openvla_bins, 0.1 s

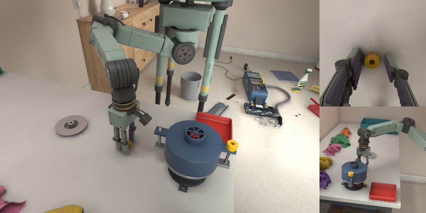R -106 114 622, -4 80 60, 47 -51 72, 41. Base. Camera 489, 4 -80 -59

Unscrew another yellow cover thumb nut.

128 123 124 127 145 141 86 128 128 128
